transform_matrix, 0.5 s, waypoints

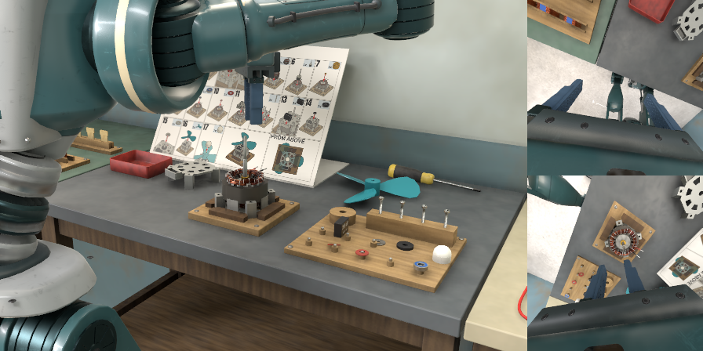R 368 -210 197, -4 -2 -100, 82 57 -4, 32. L 320 200 244, 0 0 -100, 0 -100 0, 110. Base. Camera -601 -594 435, 89 33 -32, 35 -93 1
right matrix: -0.566 0.824 -0.037 0.368 0.825 0.565 -0.021 -0.210 0.004 -0.042 -0.999 0.197; gripper: 0.032
left matrix: 1.000 0.000 0.000 0.320 0.000 -1.000 0.000 0.200 0.000 0.000 -1.000 0.244; gripper: 0.110
base: 0.000 0.000 0.000

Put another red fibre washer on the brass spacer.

right matrix: -0.947 0.210 -0.244 0.318 0.236 0.968 -0.083 -0.311 0.219 -0.137 -0.966 0.142
left matrix: 1.000 0.000 0.000 0.320 0.000 -1.000 0.000 0.200 0.000 0.000 -1.000 0.245
